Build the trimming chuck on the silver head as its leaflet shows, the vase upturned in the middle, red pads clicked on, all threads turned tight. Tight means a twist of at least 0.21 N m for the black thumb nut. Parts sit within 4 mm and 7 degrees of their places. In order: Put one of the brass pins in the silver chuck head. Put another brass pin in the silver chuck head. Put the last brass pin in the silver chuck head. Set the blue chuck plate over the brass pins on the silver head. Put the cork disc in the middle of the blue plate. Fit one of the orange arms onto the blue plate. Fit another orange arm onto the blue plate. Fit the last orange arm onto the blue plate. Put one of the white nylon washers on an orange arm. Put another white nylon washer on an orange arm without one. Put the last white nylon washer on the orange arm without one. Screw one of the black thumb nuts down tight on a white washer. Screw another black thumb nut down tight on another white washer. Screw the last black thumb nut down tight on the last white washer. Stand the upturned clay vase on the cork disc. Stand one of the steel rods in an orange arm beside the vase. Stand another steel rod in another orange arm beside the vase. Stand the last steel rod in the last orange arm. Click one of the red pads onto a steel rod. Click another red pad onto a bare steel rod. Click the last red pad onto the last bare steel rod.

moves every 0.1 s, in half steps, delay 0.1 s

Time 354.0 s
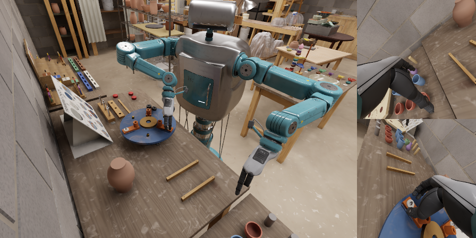C538 R489648427500600500493500400035t515522624i523572625m507572626e429580489 L558634339500600500565500576072t515512623i516394624m506456574e635584397

hold
hold
hold
R500500503t500504500i500498500m500496500
R500498503t500506500i500496500m500494500
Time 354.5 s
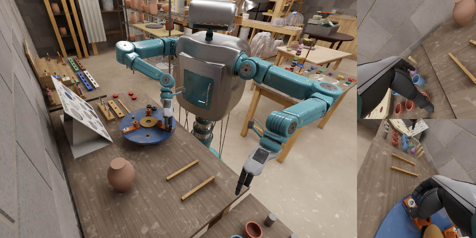C538 R489649427500600500497500400035t515522624i523572625m507572626e429579489 L558634339500600500565500576072t515512623i516394624m506456574e635584397

Rm500494500
Rt500504500i500496500m500494500
Rt500504500i500496500m500494500
Rt500504500i500496500m500494500
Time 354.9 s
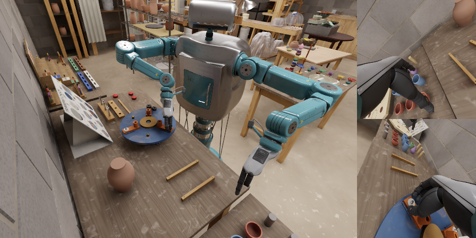C538 R489649428500600500497500400022t516528624i523567625m507564626e429579489 L558634339500600500565500576072t515512623i516394624m506456574e635584397

Rt500504500i500496500m500494499
Rt499504500i500496500m500494499
Rt499504500i500496500m500495500
Rt500504500i500496500m500495500
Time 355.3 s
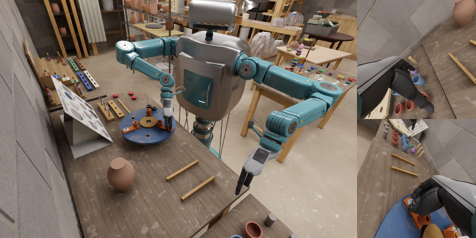C538 R489649428500600500497500400011t515533624i523562625m507556625e429579489 L558634339500600500565500576072t515512623i516394624m506456574e635584397

Rt500504500i500496500m500495500
Rt500505500i500495500
R500500500500508500500t500505500i500495500
R501500502500522500500t500505500i500495500
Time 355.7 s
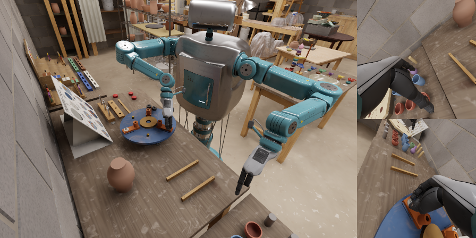C538 R489649428500600500496500400001t515538624i524557625m507551625e429579489 L558634339500600500565500576072t515512623i516394624m506456574e635584397

R503500500500534500500i500499500
R502500499500538500500t501511496i499495498m499494498
R500502500500536500500t502517492i498492496m499492495
R500502500500536500500t502511495i499495497m499495497e522506473
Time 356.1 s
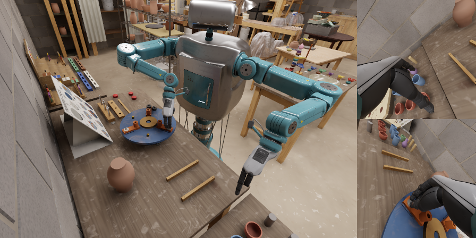C538 R489649428500600500473500404000t515542624i524554625m506548624e432582484 L558634339500600500565500576072t515512623i516394624m506456574e635584397

R499502498500538500500t501505499i500497500m500498500
R499502498501538502500t500502500i500500501m500499501
R499502498501538502500
R499504498500538500500t500505499m500498499
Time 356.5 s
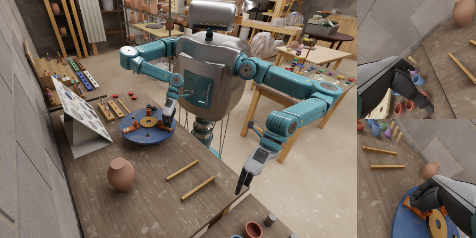C538 R489648428500600500448500414000t516543624i523551625m506548625e437584479 L558634339500600500565500576072t515512623i516394624m506456574e635584397

R498504501500536500500
R498504501501536502500
R497504500501538502500i500499500m500497499e527510476
R497504500501538502500
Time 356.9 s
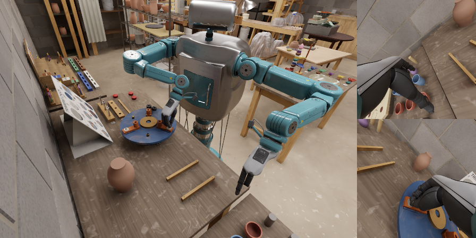C538 R490648428500600500428500431000t516543624i523551625m506548625e442587474 L558634339500600500565500576072t515512623i516394624m506456574e635584397

R497504500500538500500e525506480
R497504500500538500500t500506498
R497504500501538502500e525506483
R498504501501538502500i500499500
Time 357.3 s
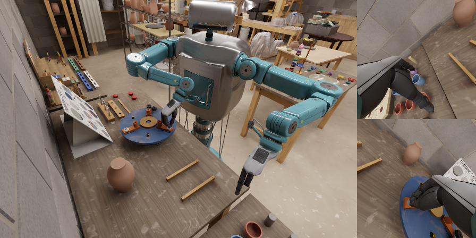C538 R490648428501600499412500453000t517543624i523550625m507547625e448589470 L558634339500600500565500576072t515512623i516394624m506456574e635584397

R497504500501536502500
R497504500502536499500
R497504500502538499500m499497499e520506487
R497504502501538502500e522492486
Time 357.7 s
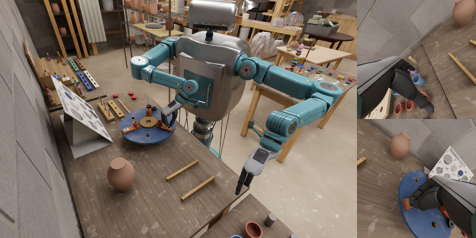C538 R490648428501600500402501478000t516542625i524551625m507547625e452591467 L558634339500600500565500576072t515512623i516394624m506456574e635584397

R497504502501530502500e517488489
hold
R497504502500504500500
hold
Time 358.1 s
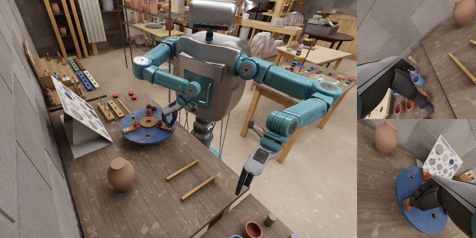C538 R490648428500600500400500495000t516542625i524550625m506547625e454589466 L558634339500600500565500576072t515512623i516394624m506456574e635584397

hold
R500500500500500500500
hold
hold
Rt499507498
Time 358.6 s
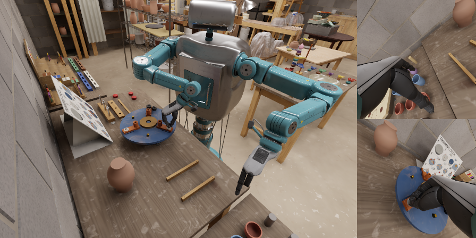C538 R490648428500600499400500495000t516543625i524551625m506547625e455589466 L558634339500600500565500576072t515512623i516394624m506456574e634584397

R500500500
hold
Ri499498499
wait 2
R498504501500498500500t500498499i500504500m500506500
R496504501502492499500t499486500i501513501m500513500
R496496501503480500500t499479500i501519501m500523501
R497488500501464502500t499481500i501518501m500519501
R499488498500444500500i499510499m500513500
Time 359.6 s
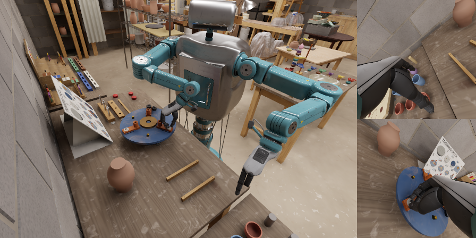C538 R489648428500600501401500484022t516528625i525566626m506564626e452587467 L558634339500600500565500576072t515512623i516394624m506456574e635584397

R499496498499428498500t500497500i499503500m500505500e457466526
R500500500499414498500
R500500500500408500500
R500498500500406500500e442468553
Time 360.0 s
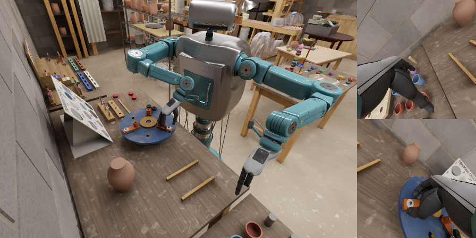C538 R489647427500600500424500435035t515522624i524572626m506572626e442580474 L558634339500600500565500576072t515512623i516394624m506456574e635584397

R500498500500410500500
R500500500499424498500e452476553
R498502501499440498500
R497508500500454497500
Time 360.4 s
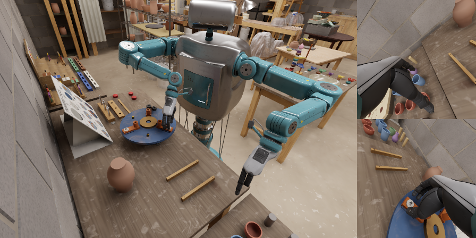C538 R489647428500600500475500403035t515522625i524571626m506572626e432575484 L558634339500600500565500576072t515512623i516394624m506456574e635584397

R497514500502464499500
R497512500500480500500
hold
hold
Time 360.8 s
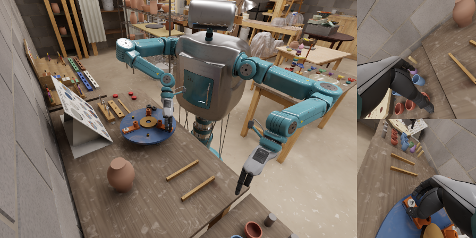C538 R489649428500600500496500400035t515522625i524571626m506572626e430576488 L558634339500600500565500576072t515512623i516394624m506456574e635584397

Rt500502500i500498500m500499500
Rt500506500i500493500m500494500
R499500498502500499500
Rt500505500i500493500m500494500
Rt499505500i500493500m500494500
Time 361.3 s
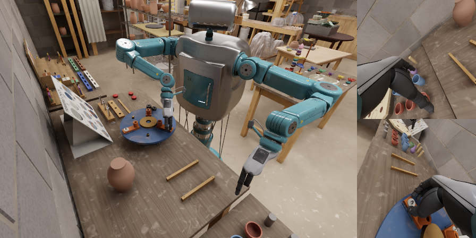C538 R489649427500600500496500400024t516527625i524565626m506567626e430576488 L558634339500600500565500576072t515512623i516394624m506456574e635584397

Rt499504500i500493500m500494500
Rt500504500i500493500m500494500
Rt500505500i500493499m500494499
Rt500505500i500493499m500494499
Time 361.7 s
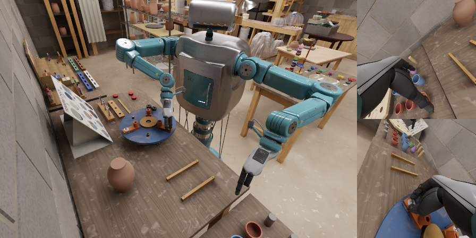C538 R489649427500600501496501400011t515532625i524557626m506560626e430576488 L558634339500600500565500576072t515512623i516394624m506456574e635584397

Rt500505500i500494500m500494500
Rt500505500i500499500m500495500
R501500502500502500500t500505500m500496500
R501500502500514500500t500506500
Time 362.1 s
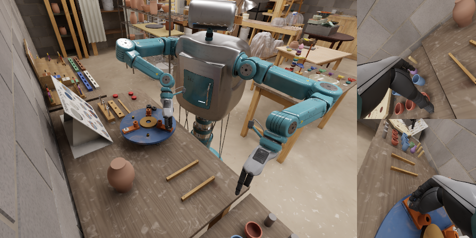C538 R489649427500600500496501400000t515538625i524553626m506553625e430576488 L558634339500600500565500576072t515512623i516394624m506456574e635584397

R500500500500528500500t500506498i499494499m500498499
R500500500500536500500t502514494i497489496m500494496e517508476
R500500500500538500500t503522489i496486494m499490494
R500500500498536501500t503522490i496488494
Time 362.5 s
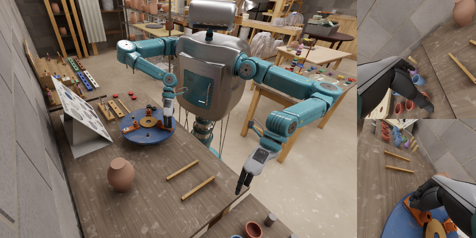C538 R489648428501600500476501403000t515543624i523547625m506549623e433577484 L558634339500600500565500576072t515512623i516394624m506456574e635584397

R499502498498536501500t502516494i499495498m500495498
R499502498501538502500t502510496i500498499m501497499
R499502498501538502500t502505498i501500500m501499500e525508473
R499502498500536500500t502504499m500499500
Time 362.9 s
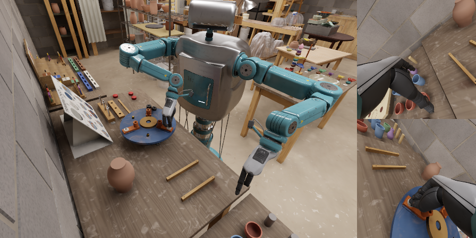C538 R489648428501600500451501413000t514543623i523545624m506549624e438580478 L558634339500600500565500576072t515512623i516394624m506456574e635584397

R499502498500536500500
R500502500500538500500
R499502498501538502500
R499502498501536502500e528510478
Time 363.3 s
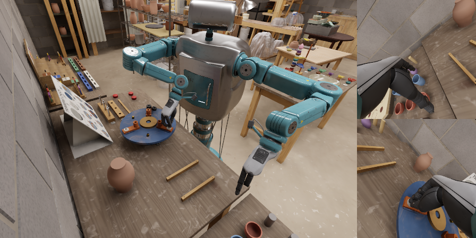C538 R489648428501600500429500429000t514542624i523545624m506549624e442583474 L558634339500600500565500576072t515512623i516394624m506456574e635584397

R500502500500536500500
R500502500500536500500
R499502498501536502500e525502480
R499502498501538502500
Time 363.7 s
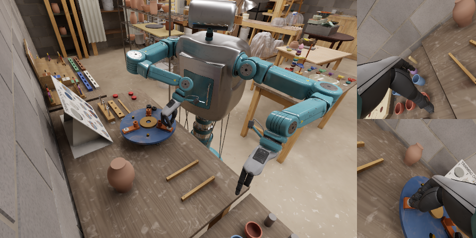C538 R489648428501600500413501450000t514542624i523545624m506549624e447585470 L558634339500600500565500576072t515512623i516394624m506456574e635584397

R499502498500538500500e521520488
R500502500500536500500t502506498e518538494
R500502500500536500500
R500502500500536500500e521514488
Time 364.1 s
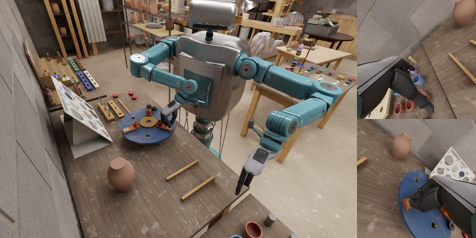C538 R489648428501600500403501475000t514542624i523545624m506549624e452590468 L558634339500600500565500576072t515512623i516394624m506456574e635584397

R498502501500534500500e520494487
R498502501501522502500
hold
hold
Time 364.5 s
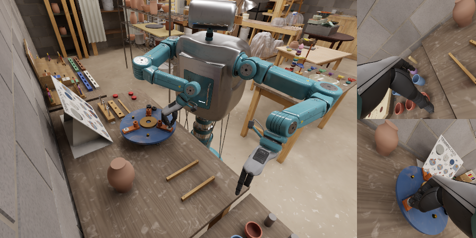C538 R490648428500600500400500495000t514542624i523545624m506549624e455590466 L558634339500600500565500576072t515512623i516394624m506456574e635584397

R500500500500500500500
hold
Ri500502500
Rt502506498m500498499
R500500500t502507498i499501500
Rt502508498i499500500m500497499
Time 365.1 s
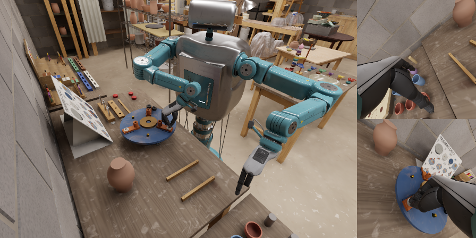C538 R490648428500600500400500496000t514542624i523546624m506549624e455590466 L558634339500600500565500576072t515512623i516394624m506456574e635584397

Rt502510497i499499499m499496498
Rt502510496i500499499m499497498
Rt502508496i501502500
R498502501500498500500t501504497i501503500m500501499
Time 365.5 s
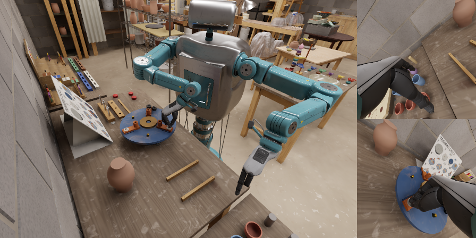C538 R490648428500600500400500496000t514543623i523546624m506549624e455590466 L558634339500600500565500576072t515512623i516394624m506456574e635584397

R496504501500496500500t500492500i503513502m500511502
R496498501500486500500t500481501i503523502m500516501
R497490500500472500500t500478501i502525501m500519501
R499488498500454500500t500485501i500519500m500515501
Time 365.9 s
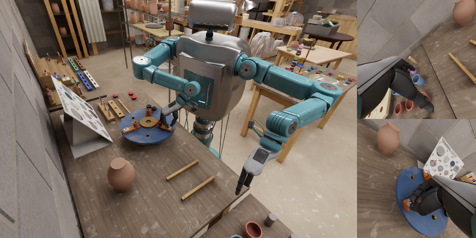C538 R489647428500600500401500485022t514527624i526565626m506564625e453588467 L558634339500600500565500576072t515512623i516394624m506456574e635584397

R499494498500434500500
R500498500500418500500t501498500i499502500m500503500e452462530
R500500500500410497500t501500500
R500500500500406497500e443464550
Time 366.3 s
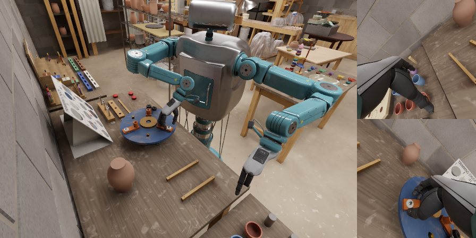C538 R489647427500600500424500435037t514521624i524573626m506572625e444581473 L558634339500600500565500576072t515512623i516394624m506456574e635584397

R500500500499406498500
R500498500499416498500i499499500m501499500
R500498500499432498500
R497504500500448500500e472486535
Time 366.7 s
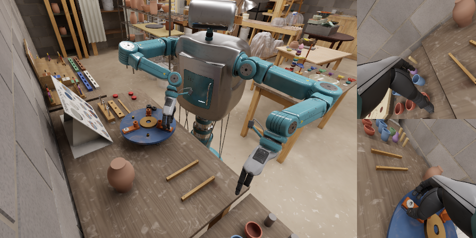C538 R489647428500600500475500403035t514521624i524572626m506572625e433576484 L558634339500600500565500576072t515512623i516394624m506456574e635584397

R497514500500458500500
R497514500499470498500
hold
R499502498502498499500
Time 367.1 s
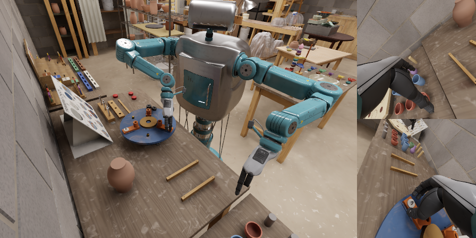C538 R489649428500600500497500400035t514521624i523572626m507571625e430576488 L558634339500600500565500576072t515512623i516394624m506456574e635584397

hold
R500500500
hold
Ri500498500m500499500
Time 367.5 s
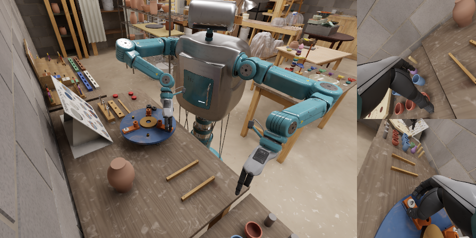C538 R489649427501600500497500400035t514521624i523572626m507571625e430576488 L558634339500600500565500576072t515512623i516394624m506456574e635584397

Rt501504501i500494500m500495500
R501500502498500501500i500494500
Rt501505500i500493500m500495500
Rt500506500i500493500m500495500
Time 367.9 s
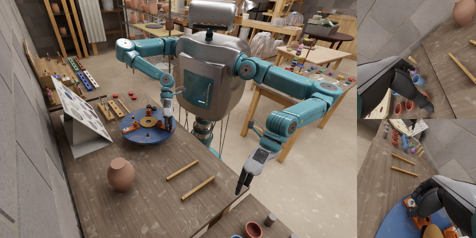C538 R489649428500600500497500400026t515525625i523565626m507566625e430576488 L558634339500600500565500576072t515512623i516394624m506456574e635584397

Rt500506500i500493500m500495500
Rt500505500i500493500m500495500
Rt500506500i500493500m500495500
Rt500506500i500493500m500495500
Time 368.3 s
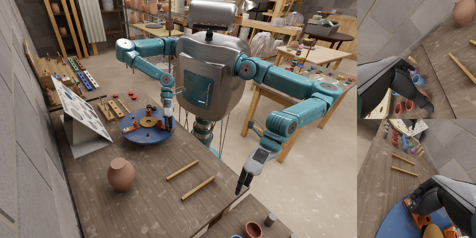C538 R489649428500600500497500400012t515532625i524557626m507560625e430576488 L558634339500600500565500576072t515512623i516394624m506456574e635584397

Rt500506500i500494499m500494500
Rt500506500i500496499m500494500
Rt500506500i500498499m500494500
R498500501500510500500t500506500
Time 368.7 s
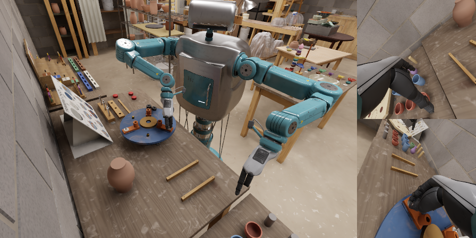C538 R489649428500600500497500400000t515538625i524552626m507554626e430576488 L558634339500600500565500576072t515512623i516394624m506456574e635584397

R498500501500524500500t501508497i499494498m499496498
R500502500500532500500t502518492i497489496m499492495
R500502500500536500500t503527486i495484493m499488492e519508475
R499500498498538501500t502519491i497490496m499494496
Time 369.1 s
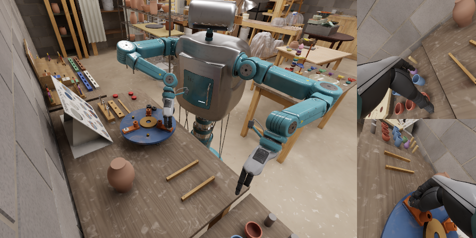C538 R489649428500600500476500403000t515544623i522547624m507548623e432578484 L558634339500600500565500576072t515512623i516394624m506456574e635584397

R498500497498538501500t502513495i499495498m499497499
R498500497500538500500t501507497i500497499m499499499
R498502497500538500500t501502499i500499500m500501501
R498502497501538502500i500499500
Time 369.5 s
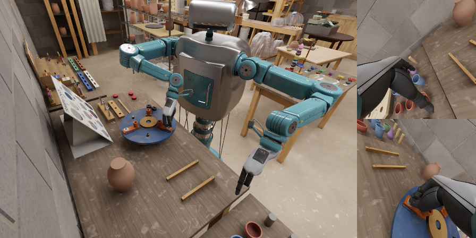C538 R489648428500600499451500413000t515543623i524548625m506549623e437581479 L558634339500600500565500576072t515512623i516394624m506456574e635584397

R499502498501536502500e526508475
R499502498500536500500
R497502500500538500500
R497502500500538500500
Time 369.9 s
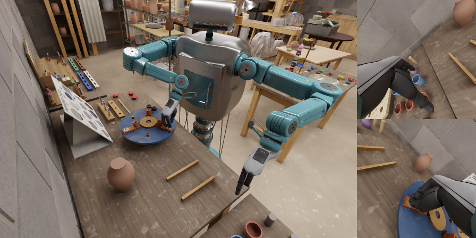C538 R489648428500600500429500429000t515543623i524547625m506549624e442583475 L558634339500600500565500576072t515512623i516394624m506456574e635584397

R497502500501538502500
R497502500501536502500e525510480
R497504500500536500500t501505499i499500500e528502481
R497504500500538500500t501506498i499500499m500499499
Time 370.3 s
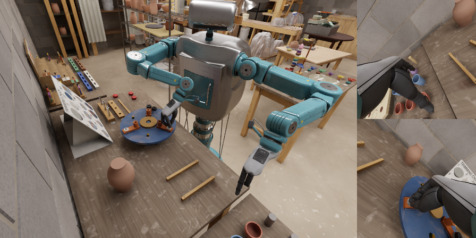C538 R490648428500600500413500450000t514542623i523547625m506549624e447585471 L558634339500600500565500576072t515512623i516394624m506456574e635584397

R497504500500538500500t501504499i499499500m501500500
R498504501501536502500e520534490
R497504502501538502500
R496504501501538502500e520516490
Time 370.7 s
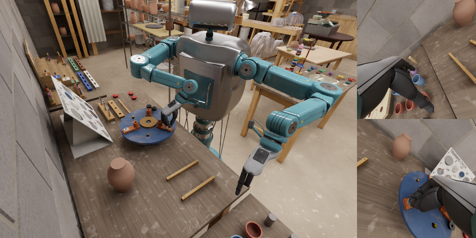C538 R490648428500600499403500476000t514542624i523547625m507550624e451590468 L558635339500600500565500576072t515512623i516394624m506456574e635584397

R496504501500536500500m499500500e520494487
R497504502500528500500
hold
hold
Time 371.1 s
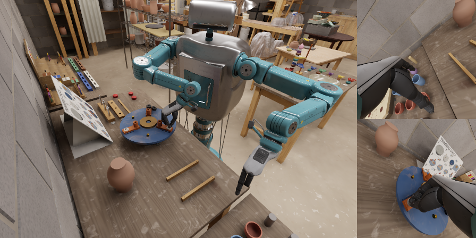C538 R490648428500600499400500494000t514542624i523546624m506550624e454590466 L558635339500600500565500576072t515512623i516394624m506456574e635584397

hold
R500500500500500500500
hold
Rt502505499i500500499m500499500
Rt502506498i499499499
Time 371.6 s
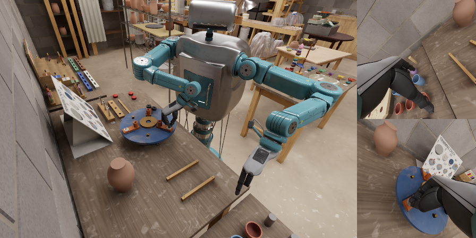C538 R490648428500600499400500495000t514543623i523548625m506550624e454590466 L558634339500600500565500576072t515512623i516394624m506456574e635584397

R500500500t502504499i499498499
hold
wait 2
R498502501500498500500t501503499i500498500m500500499
R496504501503494500500t501499499i501502500m500503500
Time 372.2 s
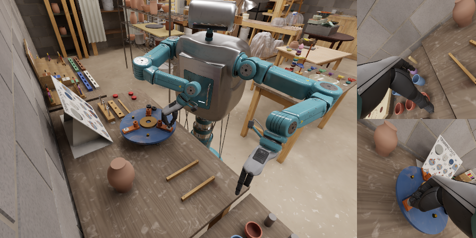C538 R490648428500600499400500494000t514543624i523549625m506550624e454590466 L558634339500600500565500576072t515512623i516394624m506456574e635584397

R496496501503482500500t500489500i502512502m500513502
R497490500500466500500t500480501i502521502m500515502
R499490498500444500500t500480501i501518501m500519501e466488519
R500496497500428500500i499514499e458492528
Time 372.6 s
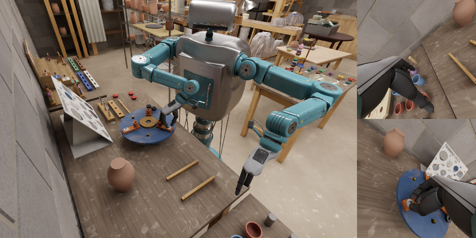C538 R489647428500600500405500470024t514526624i525566627m506565625e450587468 L558634339500600500565500576072t515512623i516394624m506456574e635584397

R500498500500416500500t500495500i499507499m501507500
R500500500500408500500i499503499
R500500500500404500500t501500500m501500500e438466554
R500500500499408498500
